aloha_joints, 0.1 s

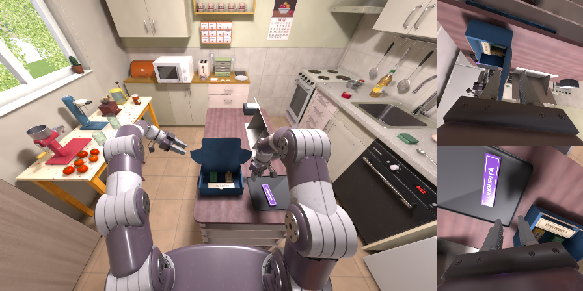R joints 2 21 30 88 1 40 -36, 466 -201 1000, 0 1 -100, -55 83 1, 34. L joints 17 48 13 56 -134 -80 62, 582 187 1091, 6 -73 -68, 100 8 -1, 40. Torso joints 767. Base. Camera 26 0 1647, 72 0 -69, -1 -100 0
[0.305, 0.844, 0.235, 0.970, -2.333, -1.399, 1.077, 0.43, 0.036, 0.374, 0.528, 1.541, 0.014, 0.700, -0.629, 0.36, 0.767, 0.000, 0.000, 0.000]

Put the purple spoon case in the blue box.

[0.305, 0.844, 0.235, 0.971, -2.333, -1.399, 1.076, 0.43, 0.101, 0.347, 0.543, 1.576, 0.000, 0.676, -0.527, 0.36, 0.767, 0.000, 0.000, 0.000]
